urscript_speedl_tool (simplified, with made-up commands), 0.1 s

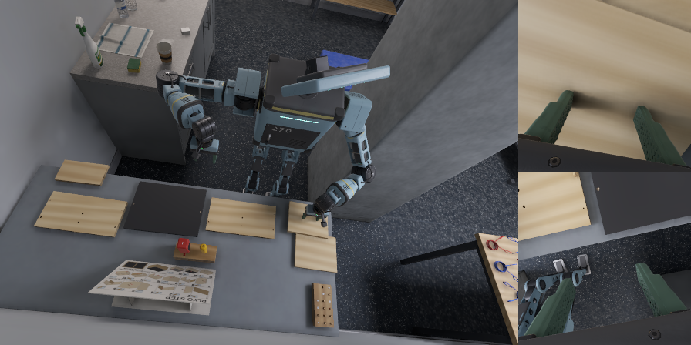R -95 981 591, -1 100 -8, -100 0 7, 70. L 483 1258 436, -1 100 -4, -100 0 8, 70. Base. Camera 2058, 13 87 48, 99 -15 0

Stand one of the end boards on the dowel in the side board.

right: speedl(in_tool([0.000, 0.000, 0.000, 0.00, 0.00, 0.00]), a=5)
right: rq_move(93)
left: speedl(in_tool([-0.121, 0.034, 0.025, 0.00, 0.00, 0.00]), a=5)
left: rq_move(93)
set_base([0.000, 0.000, 0.00])
